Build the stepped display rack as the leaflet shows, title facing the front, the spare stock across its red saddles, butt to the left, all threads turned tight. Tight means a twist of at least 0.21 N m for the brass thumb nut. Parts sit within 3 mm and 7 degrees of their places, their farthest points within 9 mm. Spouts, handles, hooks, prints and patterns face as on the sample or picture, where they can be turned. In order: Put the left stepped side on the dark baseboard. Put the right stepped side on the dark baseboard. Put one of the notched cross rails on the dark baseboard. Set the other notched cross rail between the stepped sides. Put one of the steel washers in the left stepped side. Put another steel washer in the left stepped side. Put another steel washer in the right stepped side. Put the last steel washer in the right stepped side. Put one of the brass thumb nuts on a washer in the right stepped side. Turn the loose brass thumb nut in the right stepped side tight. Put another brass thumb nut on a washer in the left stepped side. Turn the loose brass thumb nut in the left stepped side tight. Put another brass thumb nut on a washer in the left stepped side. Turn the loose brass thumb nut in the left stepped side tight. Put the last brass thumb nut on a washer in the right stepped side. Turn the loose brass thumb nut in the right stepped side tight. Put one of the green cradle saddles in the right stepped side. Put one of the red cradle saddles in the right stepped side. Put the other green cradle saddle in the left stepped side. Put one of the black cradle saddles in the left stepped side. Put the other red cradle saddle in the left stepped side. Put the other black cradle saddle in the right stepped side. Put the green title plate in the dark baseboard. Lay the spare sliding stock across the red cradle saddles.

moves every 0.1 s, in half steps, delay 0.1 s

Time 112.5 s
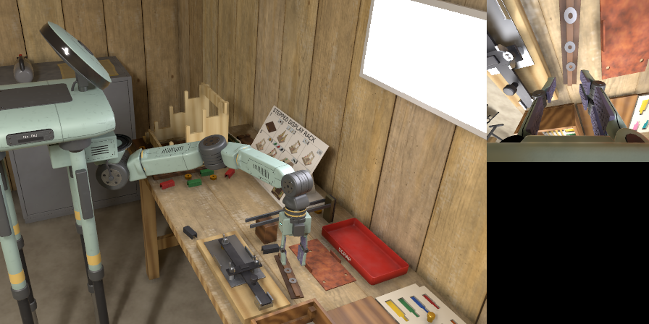C529 R551738530502599486598500519042e488689604

hold
R500508498
R501522494
R501526494
hold
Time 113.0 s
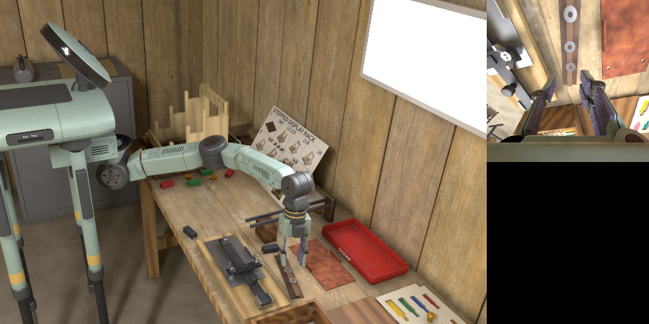C529 R551740529503599486598500519042e488690603

R500502500
hold
hold
R502512500
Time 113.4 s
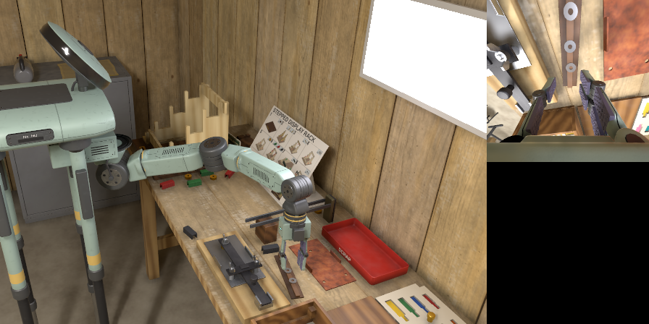C529 R551742529502599486598500519042e488691603

R503524503
R505538503
R505544503
R506532501
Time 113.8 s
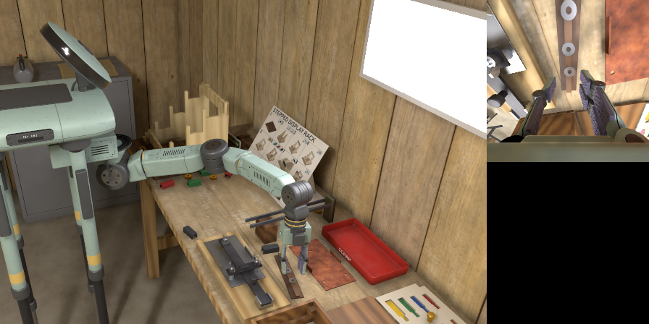C529 R552748529502599486598500519042e489693604

R504512501500500500490
R502506500
R500510502
R500520500
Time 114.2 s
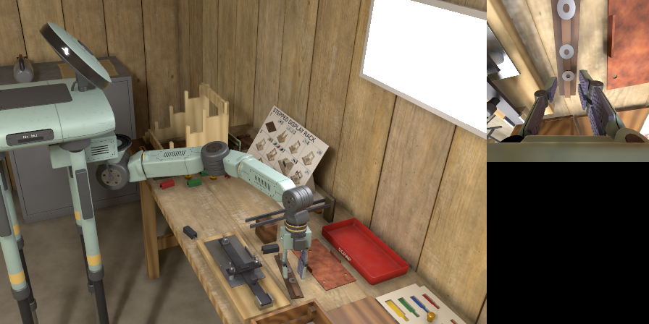C529 R553752530502599486598500519034e489695604

R500524500
R500524500
R500518500
hold
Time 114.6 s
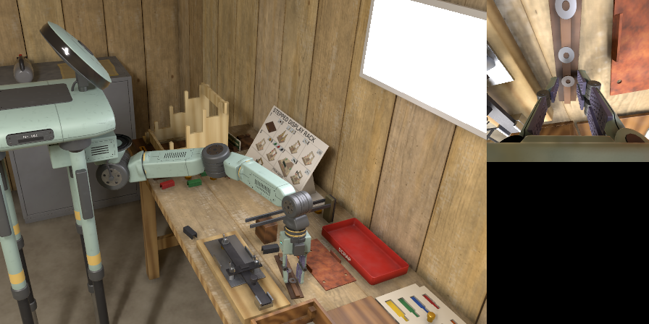C529 R553756530502599486598500519032e490698605

R500502500
R500500500500500500484
hold
hold
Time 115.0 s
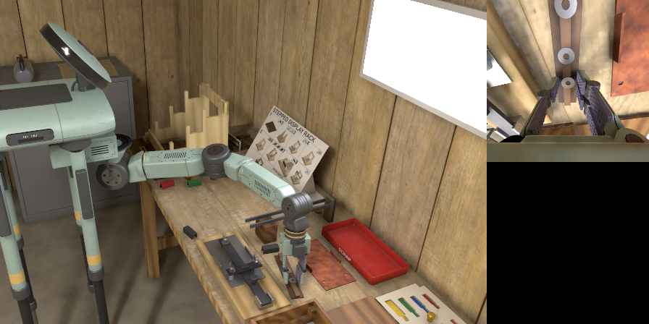C529 R553757530502599486598500519029e490698605

hold
hold
hold
R500500500500500500492
hold
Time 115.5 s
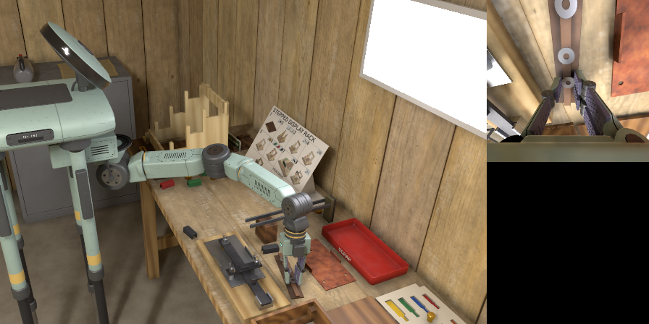C529 R553757530502599486598500519021e490698605

hold
hold
hold
R500486500
R500474500
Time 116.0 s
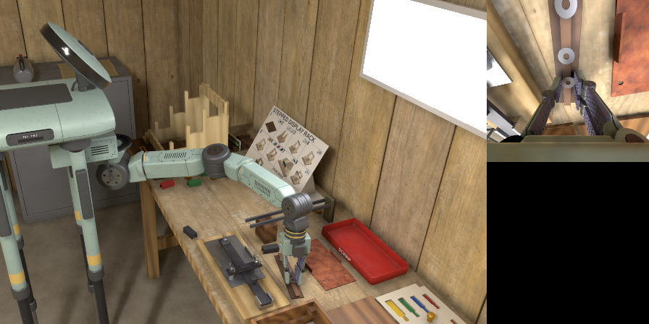C529 R553757530502599486598500519021e490698605

R498468502
R493468503
R483456511500502500500
R470438518
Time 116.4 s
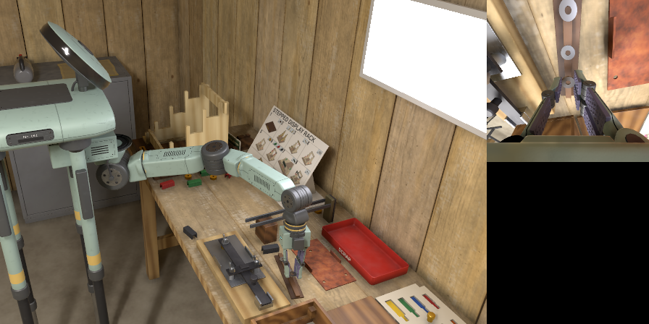C529 R552750530502599486598500519021e489695605

R458426526500502500500
R451420526e488460547
R449418530502504502500
R447420530
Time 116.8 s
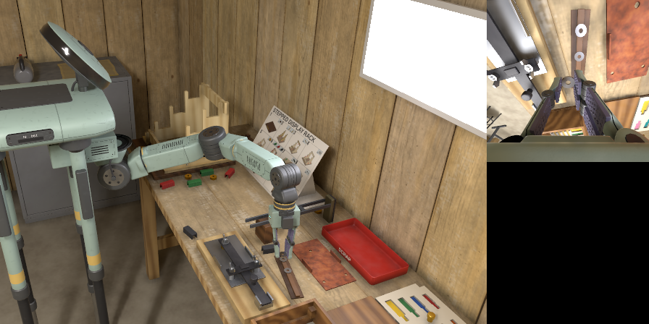C529 R542734536503599486599499517021e487686615

R447424530500504502500
R449430528
R463450521
R477468511
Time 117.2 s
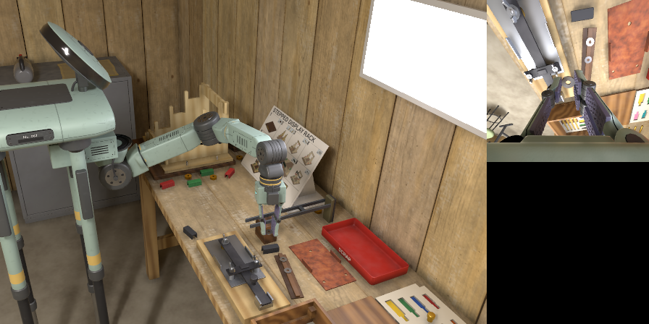C529 R531718542503599486599499515021e483677624

R489486504
R498496502500502500500
hold
hold
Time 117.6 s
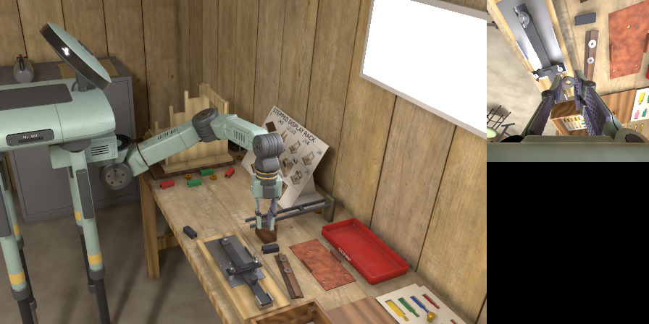C529 R529715543502599486599500514021e481675626

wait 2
B501501503
B501503511
B502507522
B503510534
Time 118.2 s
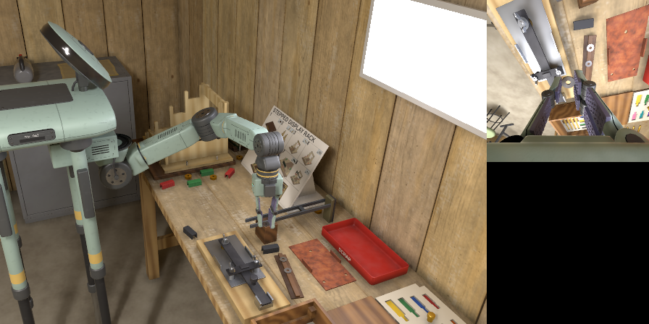C529 R530716547502599486599500516021e481675628

B505514545
B506516554
B506519562
B506520568
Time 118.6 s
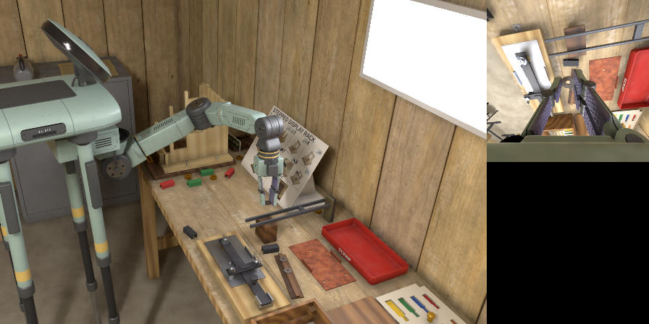C529 R533715580504599487595500530021e473675650

B506522573
B507523576
B507522574
B506522574
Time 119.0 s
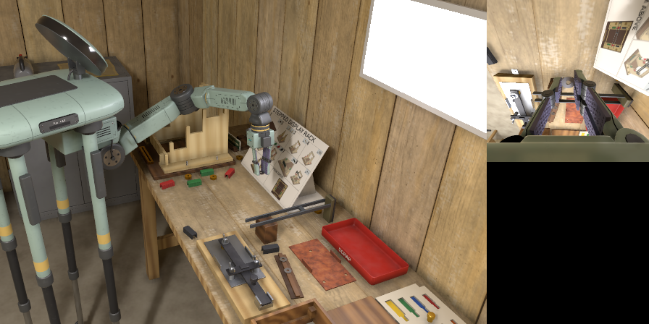C529 R528715630507599488587500550021e455675685

B506520569
B506519563
B505517556
B504514547
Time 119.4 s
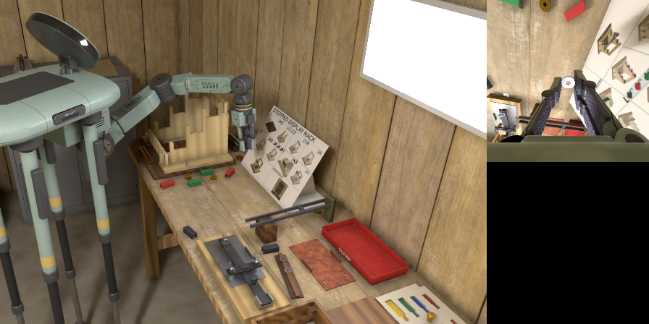C529 R513715674510599489575500567021e430675714

B504510537
B503507526
B502504515
hold
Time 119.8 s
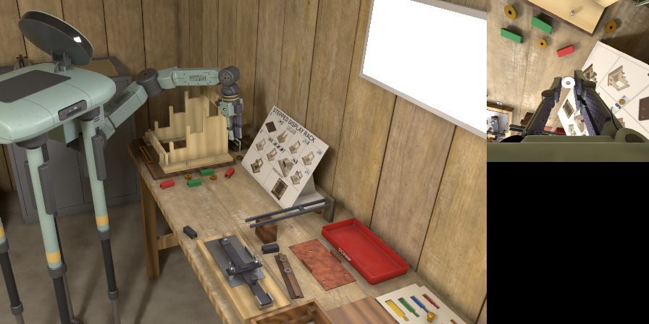C529 R503715695511599490567500574021e413675728

hold
hold
hold
hold
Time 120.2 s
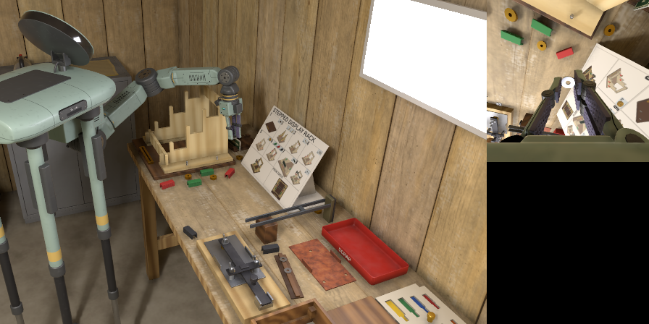C529 R502715695510599491567500574021e412675729

R491490506
R480478516
R463458531500502500500
R446444542
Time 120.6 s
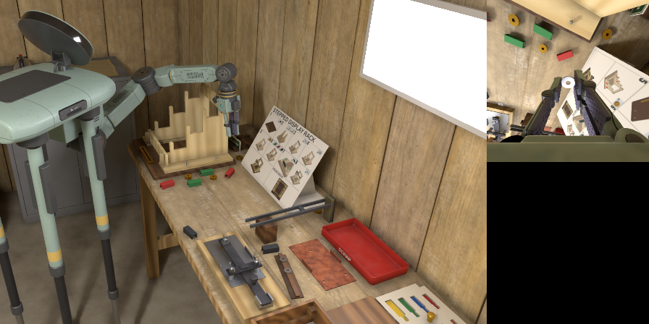C529 R499712698511599491567500574021e410674730

R436436550500504500500
R433434555500506502500
R432438559
R429442563500504502500
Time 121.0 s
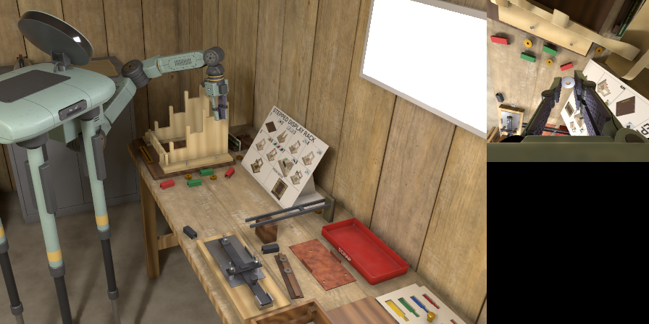C529 R486698709511599490570500572021e398668734

R427450566500504500500e438492522
R426456570500504500500
R426466576500504502500
R428474577500504502500
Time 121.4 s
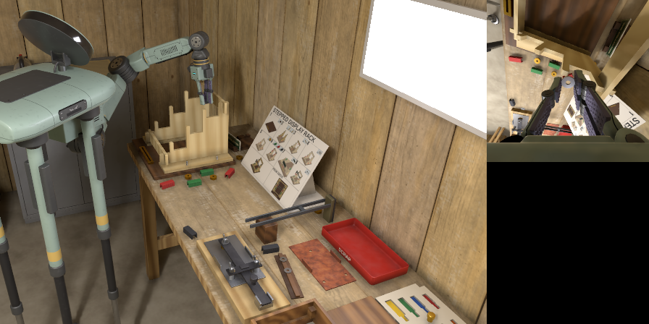C529 R470688723511599490571499570021e383666739

R430484579500504502500
R429490583
R429498583e445518517
R433504584502502500500
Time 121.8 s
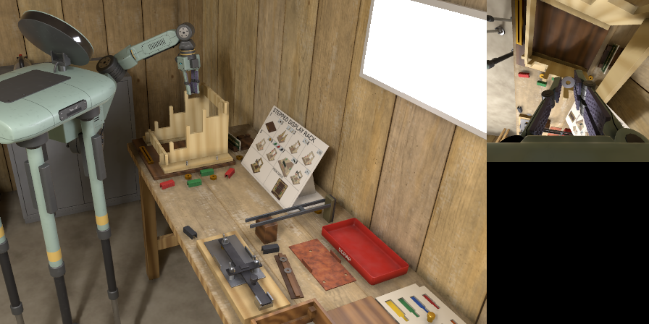C529 R454685741510599489573500568021e370667742

R434512588
R436518589500502502500
R442526590500502502500
R450536590
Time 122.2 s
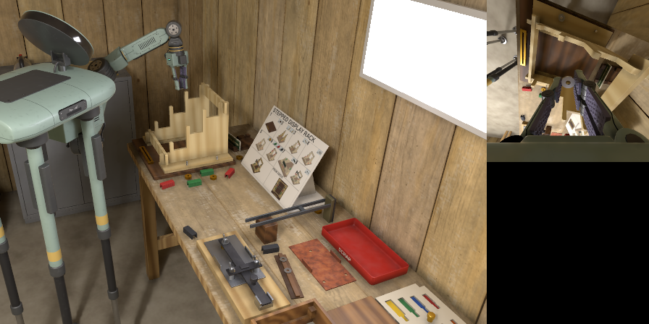C529 R440687759510599489574500567021e359671745

R461548588502504500500
R474560582
R497572573502504500500e500524510
R518584561502504500500e514526511
